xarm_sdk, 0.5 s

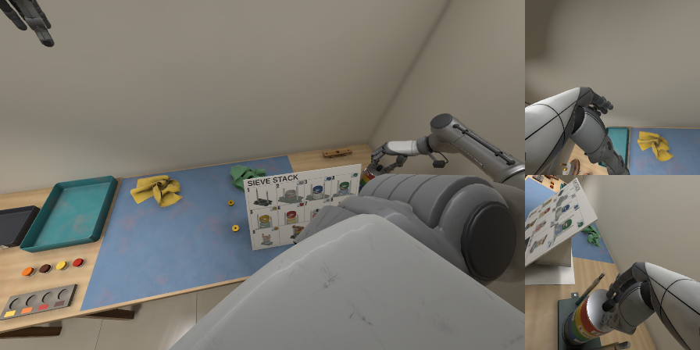R 152 -767 177, 7 0 -100, 96 26 7, 26, tips 15 30 134, 25 73 135, 7 72 135, -11 71 132. L 691 -61 670, 0 0 -100, -100 0 0, 104, tips 9 10 133, 25 -112 135, 6 -113 135, -11 -113 131. Base. Head -43 52. Camera 108 -56 783, 45 -43 -79, -69 -73 0
right.set_servo_cartesian([152.0, -767.0, 177.1, 175.8, 0.9, 105.2])
right.set_gripper_position(216)
right.move_thumb(15.3, 30.3, 133.7)
right.move_index(25.5, 73.3, 135.2)
right.move_middle(6.6, 72.4, 135.1)
right.move_ring(-11.2, 70.7, 131.7)
left.set_servo_cartesian([691.5, -61.1, 670.0, 179.9, 0.1, -90.0])
left.set_gripper_position(850)
left.move_thumb(8.8, 9.9, 133.1)
left.move_index(24.9, -112.4, 134.9)
left.move_middle(6.5, -112.6, 135.3)
left.move_ring(-11.3, -113.2, 131.3)
base.move(0.0, 0.0, 0.0)
head.move(-43.4, 51.6)

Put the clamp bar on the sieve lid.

right.set_servo_cartesian([153.0, -766.9, 193.7, 175.8, 0.9, 105.2])
right.set_gripper_position(242)
right.move_thumb(14.2, 26.9, 133.7)
right.move_index(24.5, 74.0, 135.1)
right.move_middle(6.6, 74.5, 135.1)
right.move_ring(-11.2, 74.6, 131.7)
left.set_servo_cartesian([691.5, -61.0, 670.0, 179.9, 0.1, -90.0])
base.move(0.1, 0.1, 0.0)
